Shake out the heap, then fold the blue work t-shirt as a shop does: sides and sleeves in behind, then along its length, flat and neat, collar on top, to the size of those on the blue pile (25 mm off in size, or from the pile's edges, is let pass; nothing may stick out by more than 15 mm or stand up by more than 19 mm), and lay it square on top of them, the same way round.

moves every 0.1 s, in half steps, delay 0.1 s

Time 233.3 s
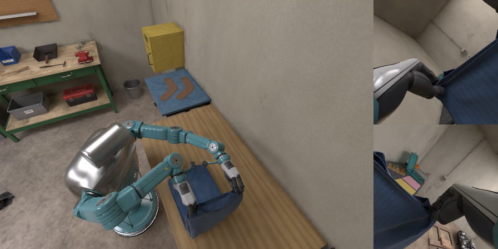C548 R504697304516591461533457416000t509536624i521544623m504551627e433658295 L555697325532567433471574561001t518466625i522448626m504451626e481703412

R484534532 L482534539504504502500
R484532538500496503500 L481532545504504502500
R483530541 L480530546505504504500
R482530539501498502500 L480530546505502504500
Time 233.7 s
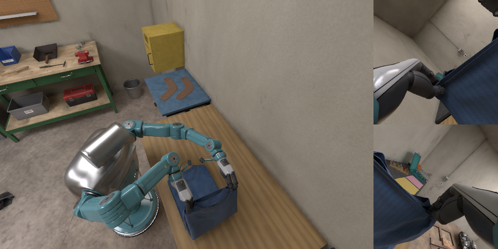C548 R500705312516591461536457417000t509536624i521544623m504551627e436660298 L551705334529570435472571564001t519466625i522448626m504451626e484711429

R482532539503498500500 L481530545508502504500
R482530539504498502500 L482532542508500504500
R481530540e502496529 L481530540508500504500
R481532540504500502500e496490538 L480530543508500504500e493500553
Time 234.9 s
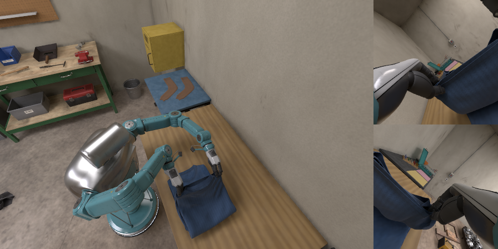C548 R489725336515593467538464415000t509536624i521544623m504551627e443666311 L539725359523582447466558574001t518466625i522449626m504452626e479716457

R484538535504500502500 L484538535507500502500
R484542535 L484540535508500504500
R486540534504500502500 L486538534508500504500
R490528523 L490528523
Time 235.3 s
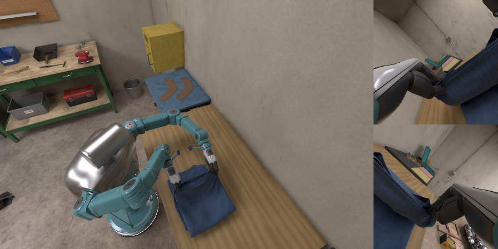C548 R485735345514594470539467414000t509536624i521544623m504551627e448674317 L536734368522585452465552577001t518466625i522449626m504452626e475719466

R495512509
hold
hold
hold
hold
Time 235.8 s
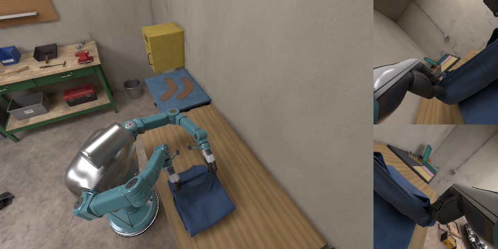C548 R485736346513595470539467414000t509536624i521544623m504551627e449675318 L535736369521586453465552578001t518466625i522449626m504452626e475719467

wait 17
R494514512 L494514512501500502500
R490528523501500502500 L490528523504500502500
R488534530 L486536528504500502500
R486534528503500500500 L486536528504500502500
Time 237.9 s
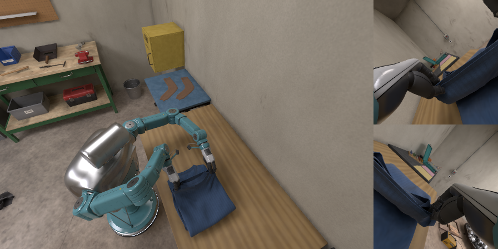C548 R483740349513595471539468414000t509536624i521544623m504551627e450677321 L534740372521586454464550579001t518466625i522449626m504452626e473721470

R488534527504500502500e512530516 L488536527504500502500
R488536527 L487536525504502502500
R488536527503498500500 L488536524504502502500
R488536524503498500500 L488536524504500502500
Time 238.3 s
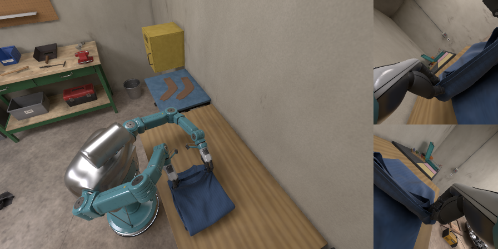C548 R481746354512595472539470413000t509536624i521544623m504551627e452682324 L531747377520588456464548580001t518466625i522449626m504452626e470723474

R488538524504498502500e509534518 L488536524504500502500
R490538523504498502500e511538514 L490538523505500504500e488502517
R487538523e508536514 L490538523507500502500
R487538523503496500500e507534515 L489536521507500502500
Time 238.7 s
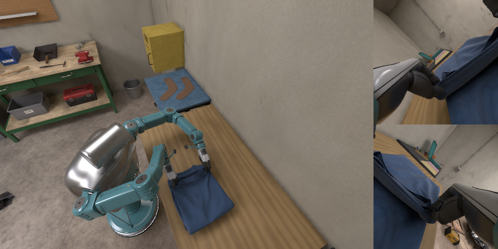C548 R478756360512596475541472413000t509536624i521544623m504551627e454691329 L528756383518590459463544582001t518466625i522449626m504452626e466724478

R487540523504496502500e505532516 L489540521505500504500
R492538519e505534514 L491540522505500504500
R494522512503498500500e503522508 L495522514
L496510505
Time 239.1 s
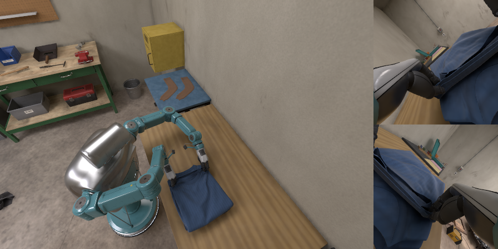C548 R476763364511596476543474414000t509536624i521544623m504552627e455697332 L526763387517591463462541583001t518466625i522449626m504452626e464726480

hold
R500504503501500502500
hold
R498504501
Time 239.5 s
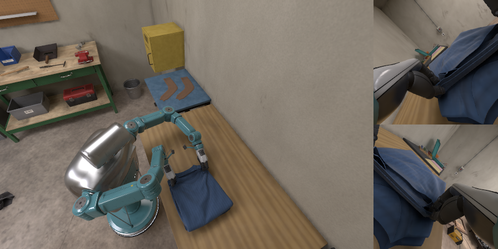C548 R476763364512596476543474414000t509536624i521544623m504552627e455697332 L526764387516591463462541583001t518466625i522449626m504452626e464726480

hold
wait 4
R498504504504500502500 L501502502504500502500
R496504505508498504500 L500502503507502502500
R495504506508498504500 L498500501507502502500
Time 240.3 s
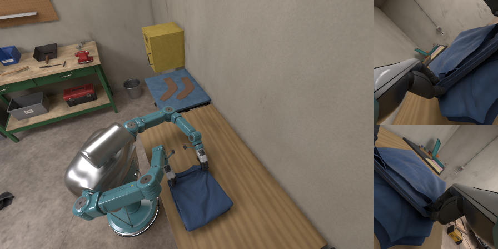C548 R476763365511597478543475413000t509536624i521544623m504552627e455697332 L526764387516592464462539584001t518466625i522449626m504452626e464726480

R496502508508498504500e504510489 L498500501505500504500
R496502508508500504500 L498502501505500504500
R495504506509500505500 L500502500507502502500
R495504506508498507500 L500502500507502502500
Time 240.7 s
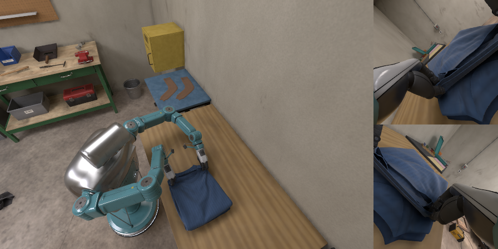C548 R475763366509598483545481413000t509536624i521544623m504552627e456698329 L526763388514594468463535586001t518466625i522449626m504452626e466725479

R495504506506498505500e504510492
R495504506e504512495 L500502503504500502500
hold
hold
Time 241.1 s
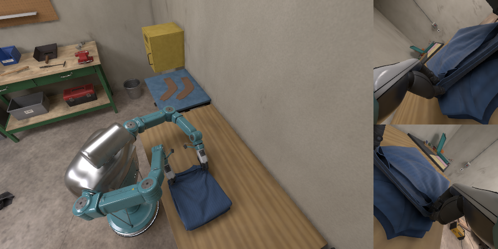C548 R475763367507599485545483413000t509536624i521544623m504552627e456699328 L525764388513595471463532587001t518466625i522449626m504452626e466724478

hold
R498504504504498502500t510536483i497483490m501485491 L500502503503500500500t502461481i497523488m501511493
R498504507505498504500t507515494i500504500m500502497 L498500504504500502500t499482492i499504496m500495498
R496502508505500504500t506489500i500525503m500517499 L496500505507500502500t497509499i500480501m500480501
R497502510507500502500t505478501i501530502m500520499 L498502507508500504500t497520500i500474499m500473500
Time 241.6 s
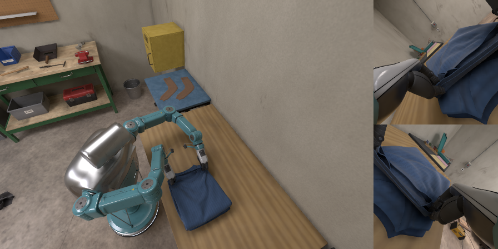C548 R474763367506599487546485413000t510538623i522549625m504556627e456699328 L525763388512595472462530588004t518465625i521446626m504447625e466723478

Rt504474501i499528499m500518498 L499500506508500504500t497523500i499475499m500475499
R500500503504498502500t501485500i498522497m500518497e502510493 L500498503507500502500t499515500i499482498m500486499
R498500504504498502500t500496500m500514498e502510493 L498498504507500502500t500504499i500495499m500495499
R498500504504498502500i499507499m500510499e502508496 L498500504507500502500i500502500
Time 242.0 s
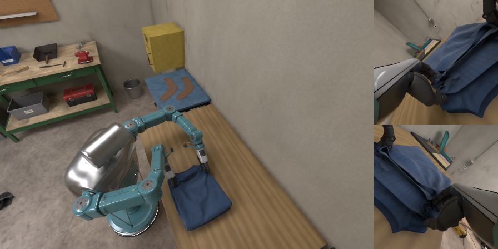C548 R474763369505599490547489413051t515514624i520581624m504580624e457701327 L525764390510597478462524589052t515486624i521418625m504421625e467722478

R499500506504500502500m500499501 L498500504505500504500t500499500m500501500
R499500506504500502500i501496502m500495501 L498498504506500505500i500503501
R499500506504498502500i501494502m500494502 L498498504508500504500
R498500504504498502500i501494502m500495501 L498500504507500502500
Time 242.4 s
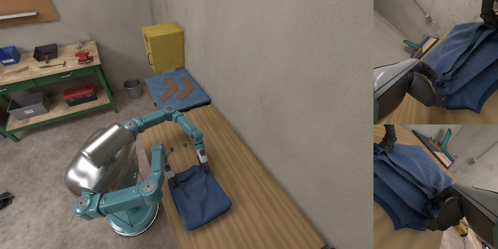C548 R473763370504600493548492413052t515515624i520583624m504581625e457701326 L524763391507598482461519590049t515485624i521421625m504421625e468720477

R498500504504500502500 L498500504507500502500
R498500507504500502500i500498500m500499500 L498500504507500502500
R498500507504498502500 L498500504507500502500
R499500506504498502500 L498500507507500502500
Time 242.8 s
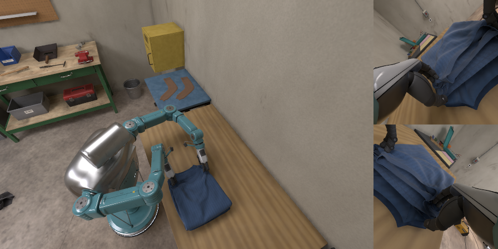C548 R473763371503600496549495413048t515515624i521578626m504578625e457701326 L524763392505599487461514591048t515485624i521422626m504422625e469719476

R499500506504500502500 L498500507508500504500
R498500504502500503500 L498500504508500504500
hold
R500500500501500502500
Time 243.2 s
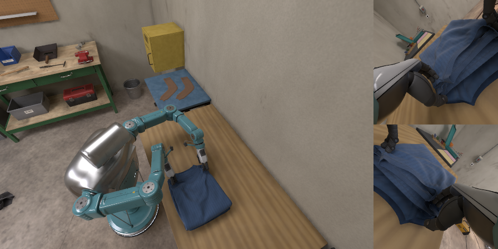C548 R473763372501600498549498413048t515515624i521578625m504578625e457702326 L523763393503600492461509592048t515485624i521422626m504422625e469719476

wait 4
L500502500i501500499m500500501
hold
hold
Rm499500499
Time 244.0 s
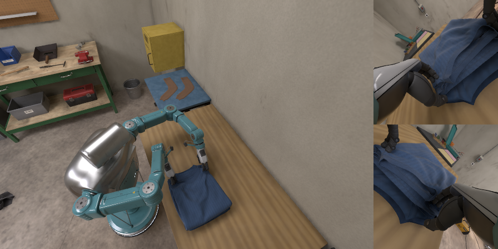C548 R473763372500600498549498413048t515515624i521578625m504578625e457702325 L523763393503600493461508592049t515485624i522422625m504421626e469718475

hold
Li499500501m499501500
hold
R500492500 L500492500m500501499
R500478500503500500500m501500501 L500478500504500502500i500501500
R500466500504500502500 L499464498507500502500
R500458500505500504500e497472490 L500456497507500502500m500499500
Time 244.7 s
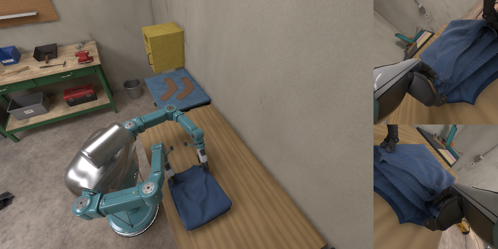C548 R473760373500600500549500413048t515515624i521578625m504578625e457700324 L523760393502600494460506592048t515485624i521422626m504423625e470717475

R502452496505500504500e493454490 L502450496508500504500
R503448490505500504500e489442479 L507446492509500505500
R505442481507500502500e485436474 L511442481511500504500
R507438470508500504500e484438459 L516438475511500504500
